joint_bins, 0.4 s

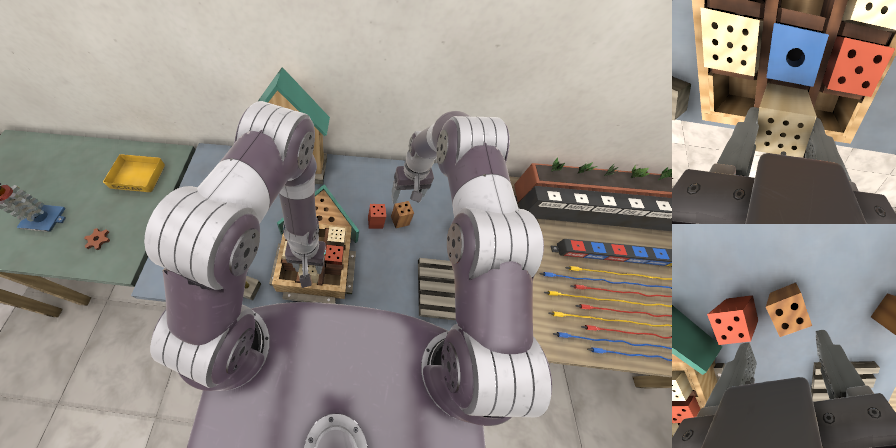R joints -5 64 11 68 0 37 -5, 558 -149 979, 1 0 -100, 17 -99 0, 65. L joints -16 33 47 104 3 -4 13, 315 117 948, -1 0 -100, 0 -100 0, 49. Torso joints 896. Base. Camera 9 7 1755, 49 5 -87, 11 -99 0

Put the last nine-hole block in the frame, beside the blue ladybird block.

128 130 122 133 128 127 128 175 128 153 132 110 124 117 132 101 128 128 128 128
